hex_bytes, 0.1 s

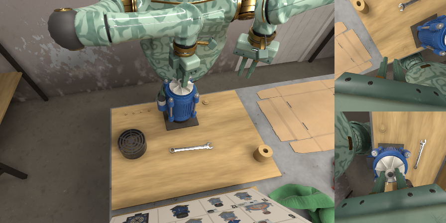R 43 442 453, -1 100 0, 44 1 -90, 26. L 257 419 462, 0 100 0, -88 0 47, 16. Base. Camera 1483, -2 81 59, 100 2 0

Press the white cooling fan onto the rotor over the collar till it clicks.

800800800800800800FFF800800800800800800DAB800800800
